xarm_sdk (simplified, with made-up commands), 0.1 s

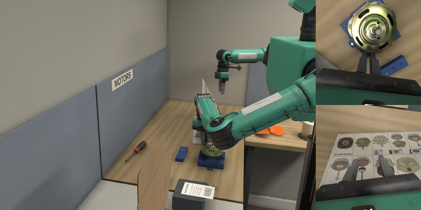R 267 -510 1072, 0 1 -100, 0 100 1, 50. L 417 -130 917, -6 13 -99, 87 49 1, 8. Base. Camera 660 1187 1563, -1 -95 -32, -100 1 0
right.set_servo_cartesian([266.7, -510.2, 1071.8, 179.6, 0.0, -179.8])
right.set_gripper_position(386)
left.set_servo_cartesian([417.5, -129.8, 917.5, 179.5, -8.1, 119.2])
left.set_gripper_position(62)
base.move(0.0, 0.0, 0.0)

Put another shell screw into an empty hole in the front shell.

right.set_servo_cartesian([266.7, -510.4, 1071.6, 179.7, 0.0, -179.9])
left.set_servo_cartesian([417.6, -130.6, 919.6, 179.5, -8.8, 119.7])
left.set_gripper_position(41)
base.move(0.1, 0.0, 0.0)
